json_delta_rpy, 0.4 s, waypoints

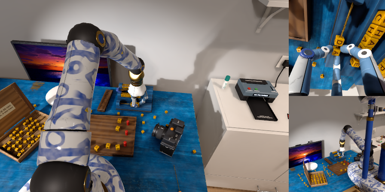R 600 -102 49, 7 -2 -100, 97 -25 8, 18, tips 0 -17 146, 15 9 146, -14 8 146. Base. Camera -78 -167 731, 73 3 -68, 7 -100 3

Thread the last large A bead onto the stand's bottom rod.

{"arm": {"position": {"x": 0.9, "y": 12.6, "z": 0.1}, "rotation": {"roll": 0.1, "pitch": 0.0, "yaw": 0.0}, "grip": 0.02, "thumb": {"thumb_x": 0.0, "thumb_y": 2.9, "thumb_z": -1.3}, "index": {"index_x": -4.5, "index_y": -2.5, "index_z": -2.1}, "middle": {"middle_x": 4.4, "middle_y": -1.6, "middle_z": -2.2}}}
